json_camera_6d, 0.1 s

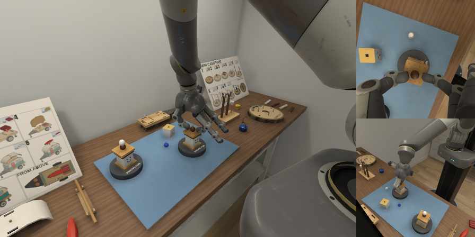R 61 45 715, 13 81 57, 85 20 -49, 28, tips 0 -27 158, 30 124 157, 0 24 160, -30 124 158. Base. Camera 1297, 0 -87 -49
{"arm": {"position": [0.061, 0.045, 0.715], "rotation": [0.509, -0.550, 0.662, 0.850, 0.202, -0.486], "gripper": 0.028, "thumb": [0.000, -0.027, 0.158], "index": [0.030, 0.124, 0.157], "middle": [0.000, 0.024, 0.160], "ring": [-0.030, 0.124, 0.158]}, "base": [0.000, 0.000, 0.000]}

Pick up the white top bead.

{"arm": {"position": [0.060, 0.035, 0.709], "rotation": [0.509, -0.550, 0.662, 0.850, 0.202, -0.486], "gripper": 0.031, "thumb": [0.000, -0.030, 0.158], "index": [0.030, 0.124, 0.157], "middle": [0.000, 0.027, 0.160], "ring": [-0.030, 0.124, 0.157]}, "base": [0.000, 0.000, 0.000]}
